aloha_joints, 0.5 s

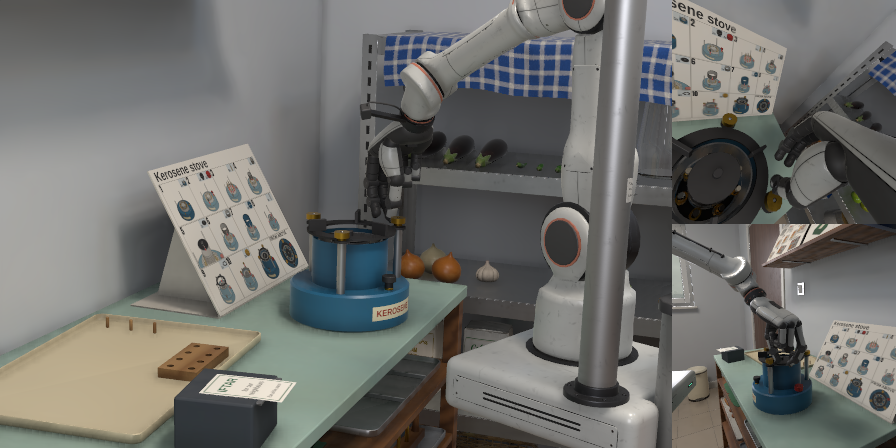R joints 11 -5 121 -30 34 23, 574 -116 191, -1 0 -100, 88 -47 -1, 25, tips 22 46 176, 34 92 178, 9 92 178, -14 58 93, -30 55 84. Torso joints 457. Base. Camera -789 1433 607, 68 -70 -21, -72 -70 2
[0.189, -0.082, 2.120, -0.516, 0.597, 0.410, 0.18, 0.022, 0.046, 0.176, 0.034, 0.092, 0.178, 0.009, 0.092, 0.178, -0.014, 0.058, 0.093, -0.030, 0.055, 0.084, 0.457, 0.000, 0.000, 0.000]

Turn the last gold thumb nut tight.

[0.232, -0.119, 2.162, -0.471, 0.576, 0.345, 0.24, 0.019, 0.038, 0.177, 0.034, 0.091, 0.178, 0.009, 0.092, 0.178, -0.014, 0.057, 0.093, -0.030, 0.056, 0.084, 0.457, 0.000, 0.000, 0.000]
